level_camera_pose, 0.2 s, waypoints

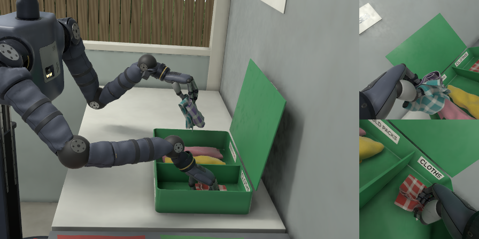R 138 812 1259, 3 100 0, 100 -3 9, 18, tips 16 36 121, 21 66 124, 4 70 124, -12 69 122, -27 71 110. L 91 595 1581, 48 87 -13, -84 50 23, 3, tips 16 -33 126, 22 -52 126, 3 -51 126, -13 -49 122, -28 -49 110. Base. Camera 832, 3 39 92, 100 -8 0
R534703565503600500600497509018t500500500i500500500m500500500r500500500l500500500 L523649645548587487416550523003t500500500i500500500m500500500r500500500l500500500 B500500500

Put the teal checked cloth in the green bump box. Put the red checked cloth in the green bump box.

R533704564503600500600497509008t500505499i500495499m500495500r500496500l500495500 L523649645548587487416550523000t501475491i498513495m501506497r500501499l500499500
